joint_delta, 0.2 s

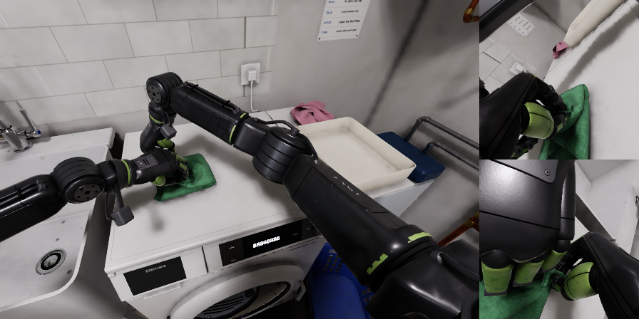R joints 82 -2 -63 46 71 -82 -47, 608 32 906, 18 -31 -93, 8 95 -30, 2, tips 15 41 122, 21 58 125, 4 59 124, -12 55 122, -28 57 109. L joints 78 43 -85 107 73 -28 -5, 511 12 907, 33 -31 -89, -29 86 -41, 0, tips 16 -44 121, 21 -58 124, 4 -57 124, -12 -56 122, -27 -58 109. Torso joints 341. Base. Head -18 42. Camera 103 -24 1317, 71 -23 -67, -31 -95 0

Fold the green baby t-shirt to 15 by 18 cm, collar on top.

R492511510514505509500502t500496501i500501500m500503500r500506500l500506500 L514491496495506472503504t500507502i500498500m500497501r500495500l500495500 B500500500
